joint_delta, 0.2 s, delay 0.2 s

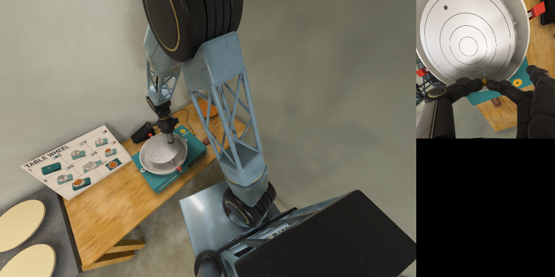R joints -22 22 -2 122 1 35 28, 561 177 941, 0 0 -100, 99 -17 0, 6, tips 0 -18 158, 30 94 176, 0 12 160, -30 107 171. Torso joints 485. Camera 7 174 1626, 54 -23 -81, -40 -92 0

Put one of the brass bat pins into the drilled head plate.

R525516518481529531469494t500504498i500500500m500493497r500501500
